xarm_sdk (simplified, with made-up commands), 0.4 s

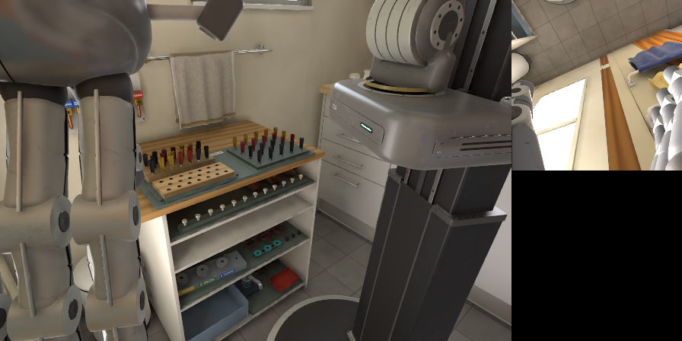R 495 321 350, 0 0 -100, 0 100 0, 152, tips 0 -92 176, 30 90 178, 0 90 178, -30 90 178. Base. Camera 419 514 485, -16 -88 -45, -99 17 1
arm.set_servo_cartesian([495.2, 320.8, 350.0, -180.0, 0.1, -180.0])
arm.set_gripper_position(850)
arm.move_thumb(0.0, -92.3, 176.0)
arm.move_index(30.3, 90.2, 178.2)
arm.move_middle(0.0, 90.2, 178.2)
arm.move_ring(-30.3, 90.2, 178.2)
base.move(0.0, 0.0, 0.0)

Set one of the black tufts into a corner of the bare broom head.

arm.set_servo_cartesian([495.9, 319.7, 350.4, -180.0, 0.0, -180.0])
base.move(0.0, 0.0, -13.4)
